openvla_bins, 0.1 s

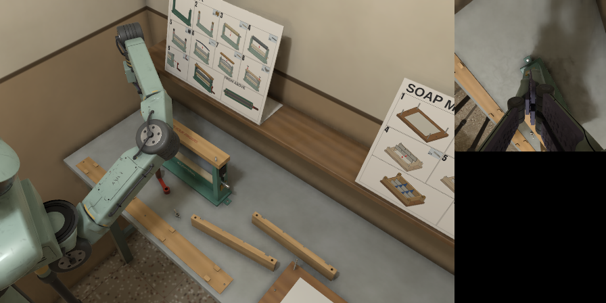R -287 -186 1331, 1 66 75, 95 -24 19, 0. Base. Camera 1911, -2 -66 -75

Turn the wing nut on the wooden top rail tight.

137 128 128 128 128 128 0 128 128 128
